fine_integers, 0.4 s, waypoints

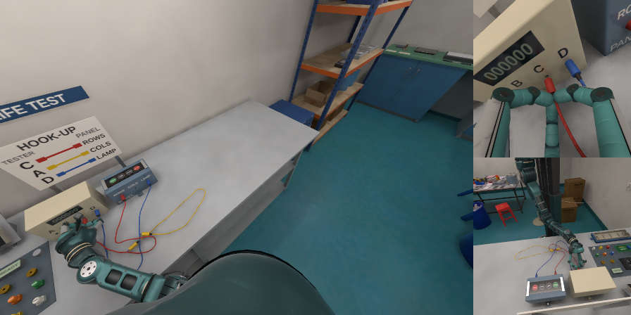R 217 636 44, 53 67 -52, 8 -65 -75, 2, tips 0 -7 134, 10 6 138, -7 4 136. Base. Camera 108 15 682, 66 12 -74, 18 -98 0
21739,63552,4363,-21899,2013,-6671,162,0,-724,13447,1020,589,13838,-720,416,13585,0,0,0

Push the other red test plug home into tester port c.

21970,63971,4379,-21891,2021,-6665,0,0,-457,13352,121,90,13137,-127,120,13188,9,0,-2
